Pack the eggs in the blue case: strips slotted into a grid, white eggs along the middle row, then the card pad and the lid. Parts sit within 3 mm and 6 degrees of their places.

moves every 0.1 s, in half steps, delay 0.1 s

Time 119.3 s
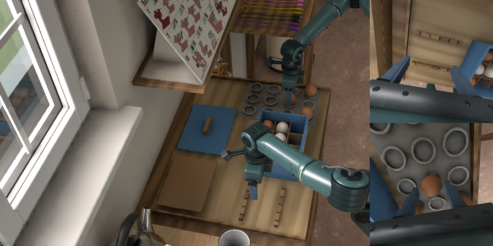C545 R555839604500600500529500596053e614762645 L515820493500600500528500596086e564754437

hold
hold
R500496500
R500484500
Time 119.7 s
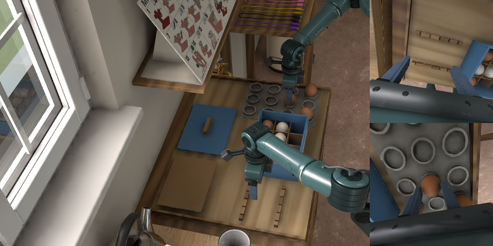C545 R555839604500600500529500596039e615762645 L515820493500600500528500596086e564754437

R498468499e504482499
R498442499
R499418496
R499414484
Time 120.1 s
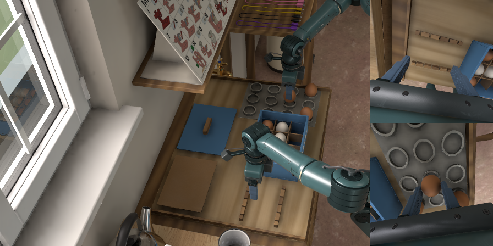C545 R555830604500600500529500596039e617758645 L515820493500600500528500596086e564754437

R496426464
R492454429
R491486405e441470461
R490502395e432472451
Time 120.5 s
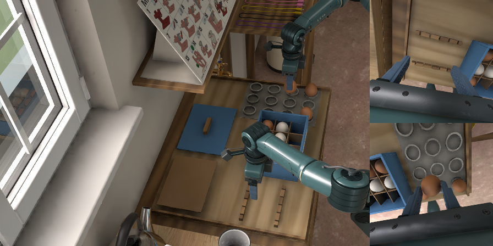C545 R554817593500600500529500596039e609753640 L516820493500600500528500596086e564754437

R490504393e430478445
R492504392e431482441
R489502391e431486433
R489502391e435486427
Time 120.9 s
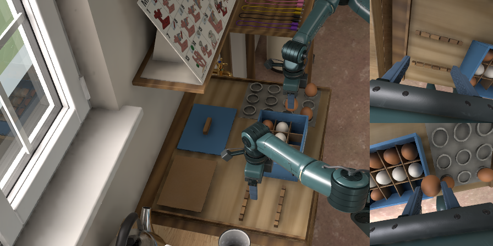C545 R552818570500600500529500596039e595748627 L515820493500600500528500596086e564754437

R490502393e440490424
R490502395e444494420
R491502403e453496424
R493502427498500501500e469496442
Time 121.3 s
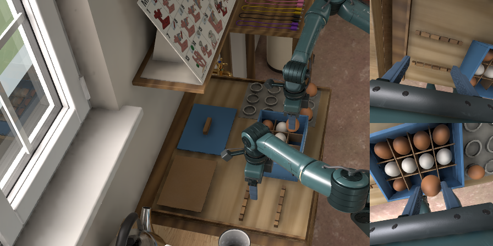C545 R551819550501600500529500596039e585747615 L515820493500600500528500596086e564754437

R496502451
R498500478
hold
hold
